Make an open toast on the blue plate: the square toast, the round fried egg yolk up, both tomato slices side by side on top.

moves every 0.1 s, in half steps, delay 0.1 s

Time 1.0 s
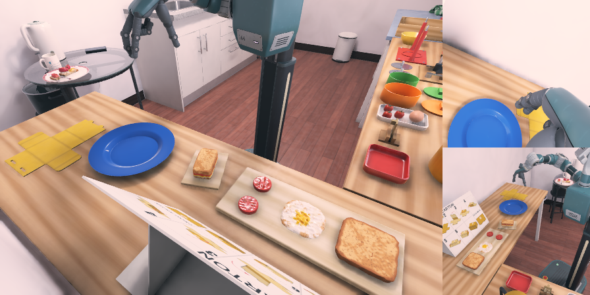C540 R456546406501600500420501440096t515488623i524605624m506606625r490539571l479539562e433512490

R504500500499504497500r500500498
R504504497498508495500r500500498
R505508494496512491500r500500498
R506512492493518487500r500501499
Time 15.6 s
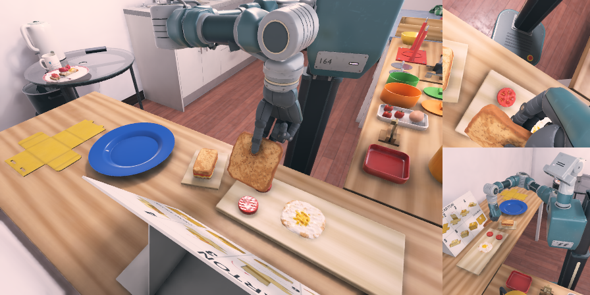C540 R513579348462582457554557562007t515535625i523557625m506558625r490540564l479539558e469533408

R402496545500506500500
R402498543500506500500
R402500545499506502500
R402500545501506503500
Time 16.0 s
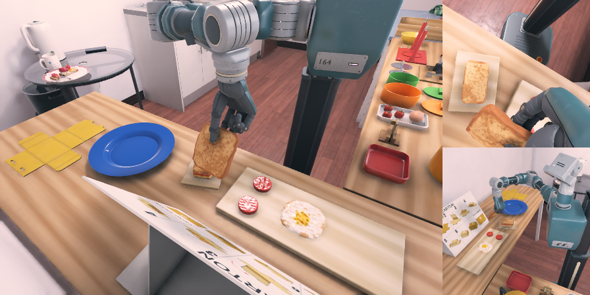C540 R492579358460582458556558559007t515535625i523557625m506558625r490540565l479539558e462534427

R402502545502508501500
R402504543500508500500
R402504545499506502500
R402504545499506502500e501500565
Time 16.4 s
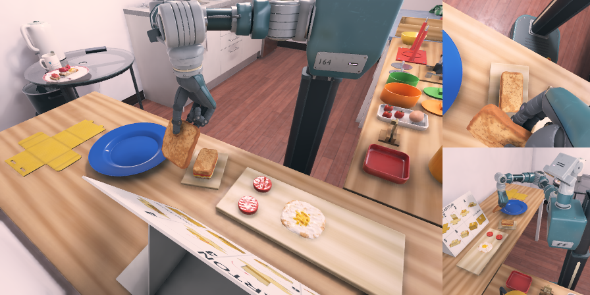C540 R470580367458582460559558556007t515535625i523557625m506558625r490540565l479539558e459536444

R403506546499506502500
R404508544499506502500
R402510545500506500500
R402512545500506500500
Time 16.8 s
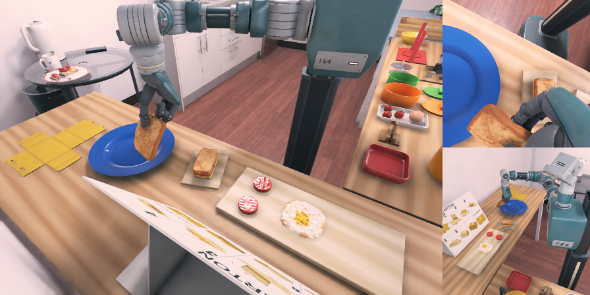C540 R449582376456582462561558554007t515535625i523557625m506558625r490540565l479539558e460537456

R404514544499506502500
R404518544501506503500
R407522543501506503500
R416528538499506502500
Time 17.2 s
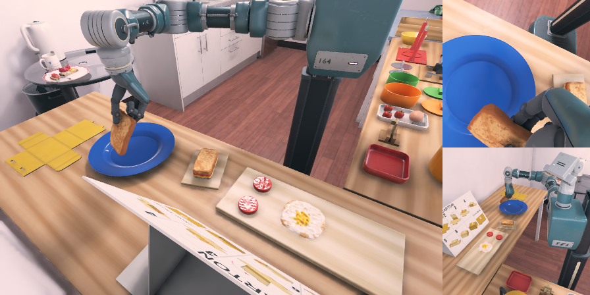C540 R428586386455582464563558552007t515535625i523557625m506558625r490540565l479539558e461537462

R429534534
R452534525499504502500
R475530514
R490518506
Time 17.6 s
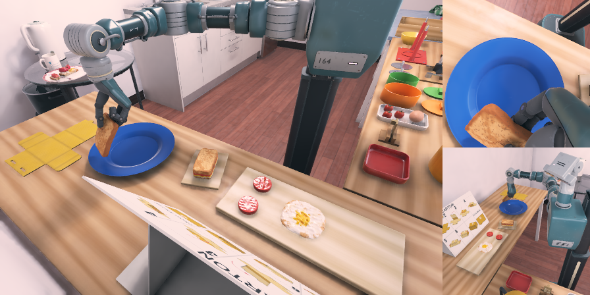C540 R414593392454581465565558549007t515535625i523557625m506558625r490540565l479539558e461538463

hold
hold
hold
hold
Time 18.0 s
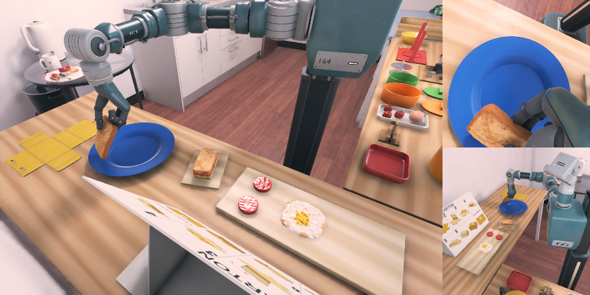C540 R413595392453581465565558549007t515535625i523557625m506558625r490540565l479539558e461539463

hold
R504496500
hold
R504496500
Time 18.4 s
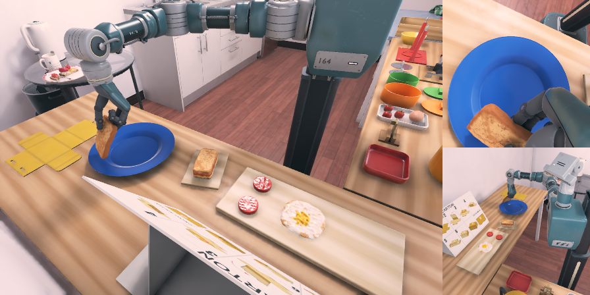C540 R413594392453581465565558549007t515535625i523557625m506558625r490540565l479539558e461539463

hold
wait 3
R515526510
R528550516
R537552525
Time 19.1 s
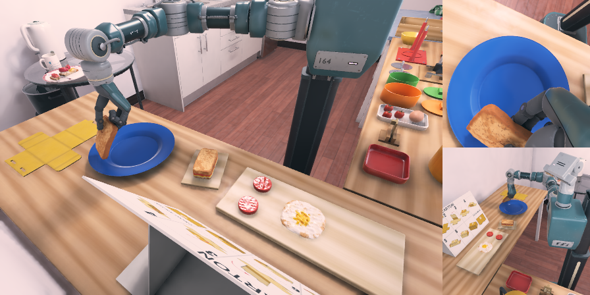C540 R414596392453581465565558549007t515535625i523557625m506557625r490540565l479539558e461539464

R540538527
R541534530
R542536532
R540540531
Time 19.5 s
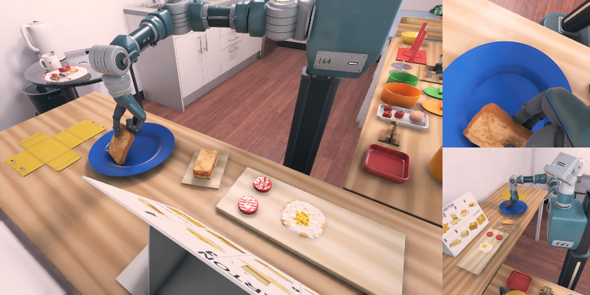C540 R422606398453581465564559549007t515535625i523557625m506558625r490540565l479539558e463539471

R538542528
R531542522
R525538517
R515522510
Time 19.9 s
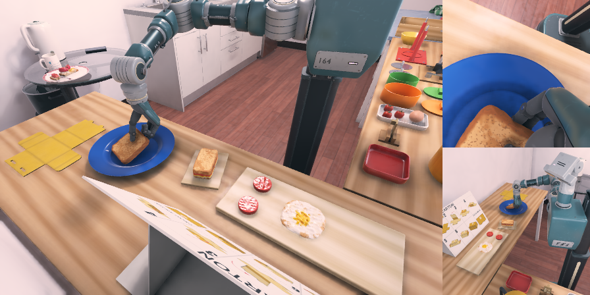C540 R429615403453581465564559549007t515535625i523557625m506558625r490540565l479539558e464538477

hold
hold
hold
R500496500504502496500t500499500i501501500m500501500
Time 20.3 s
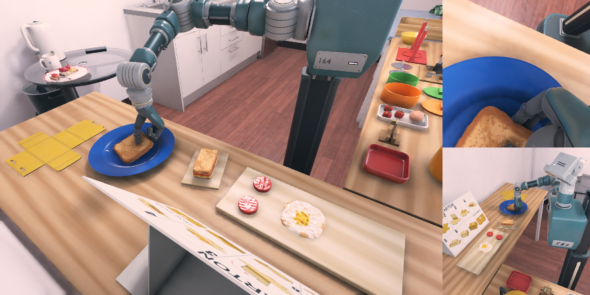C540 R431618404453581465565558549007t515535625i523557625m506558625r490540565l479539558e465538478

R498496499506500492500t500493500i501507501m500507501l500500501
R504494502508500488500t500486500i501514500m500514500r500500501
R511492505511500487500t500485500i500515500m500515500
R516486508511500487500
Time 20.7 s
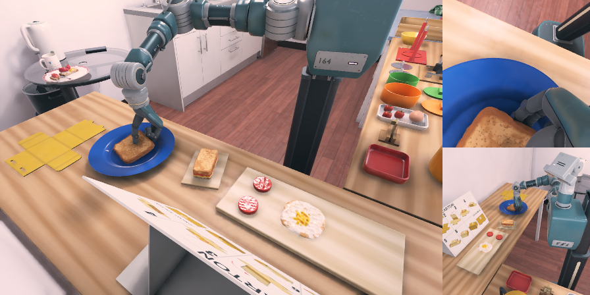C540 R431617405459586469568552552025t515527625i524567626m506567626r490540566l478539559e464538475

R517482511509500487500
R516472513507500490500
R516462508506500492500
R524448496505498494500
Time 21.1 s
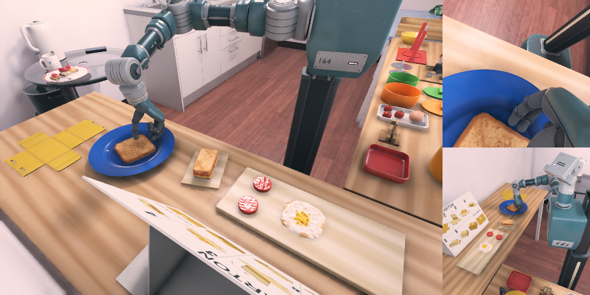C540 R434613407466591475572542555040t515519625i524574625m506574625r490540566l478539559e463538474

R538440483503494495500
R559442467503494495500
R577452458504494496500
R586464449504492496500
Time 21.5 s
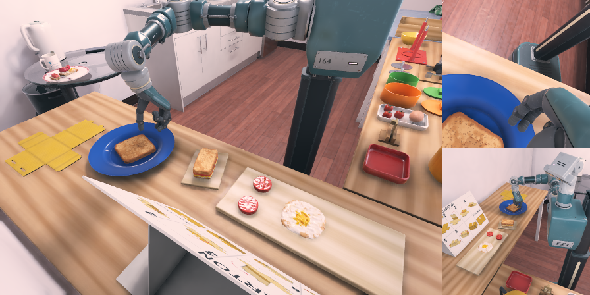C540 R443602402470592476572538558040t515519625i524574625m506574625r490540566l478539559e463538473

R589472448504492496500
R591478447504492496500
R593482448504492496500
R593488448504492496500
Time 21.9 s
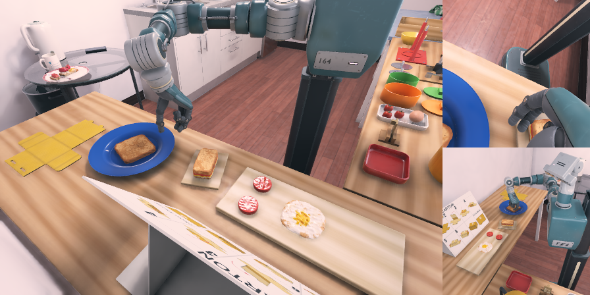C540 R462596391474594478569534563040t515519625i524574625m506574625r490540566l478539559e461539464

R591490447504494496500
R591492447505494494500
R591494447504492493500
R594498446503492495500
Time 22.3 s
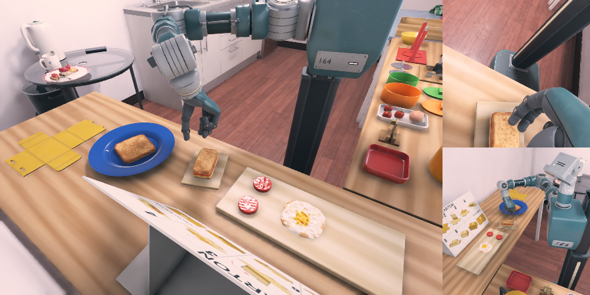C540 R481595380479596480567529568040t515519625i524574625m506574625r490540566l478539559e459542449

R594500446504492497500
R593502448504492496500e512468410
R591504447504494496500
R589504448504494497500
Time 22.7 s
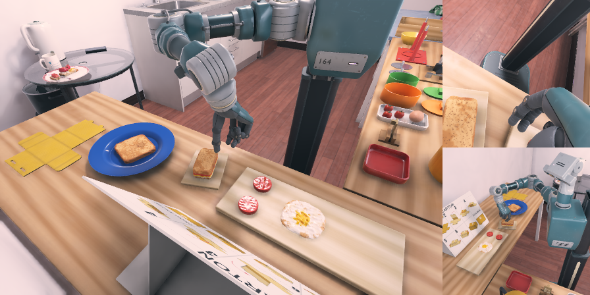C540 R500595368483597482564525573040t515519625i524574625m506574625r490540566l478539559e461542431

R591510447504492496500
R589512446503492495500
R591514447503494495500
R590518449504494496500
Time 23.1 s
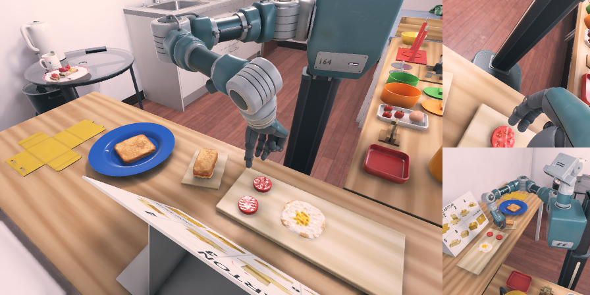C540 R519598357487598484561521577040t515519625i524574625m506574625r490540566l478539559e468541411

R590522449504492496500
R588528450504492497500
R583534450504492497500e563516428
R572544458504494497500
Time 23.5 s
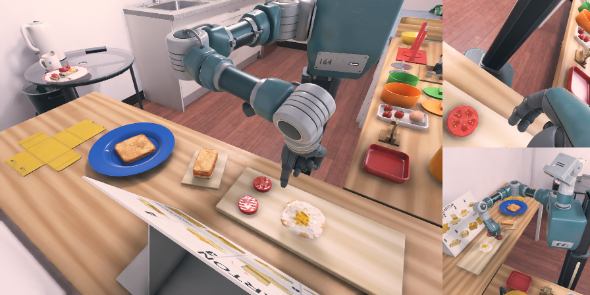C540 R538603346490599487557516580040t515519625i524574625m506574625r490540566l478539559e479545393

R559550467502494496500
R538546479502496496500
R521536490501496498500
R508520497
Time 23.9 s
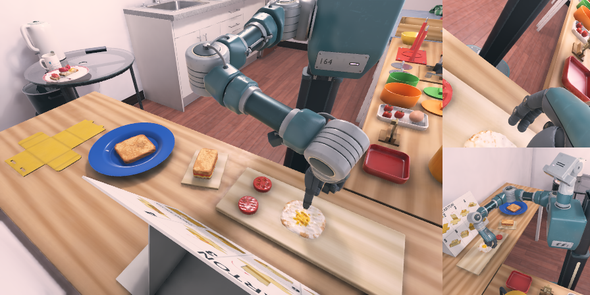C540 R549613340493599490555512583040t515519625i524574625m506574625r490540566l478539559e490550383

R504508502
hold
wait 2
R504502502
R505504503
